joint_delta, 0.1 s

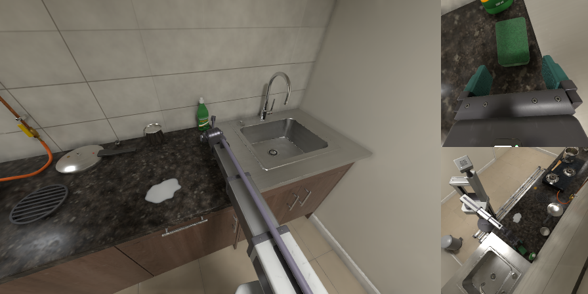R joints -53 162 162 -9 -41 12, 582 679 964, 53 55 -65, 71 -70 0, 94. Torso joints 613. Base. Camera 24 218 1503, 63 44 -64, 57 -82 0

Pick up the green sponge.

R501514514500469506500 T499 B500500500
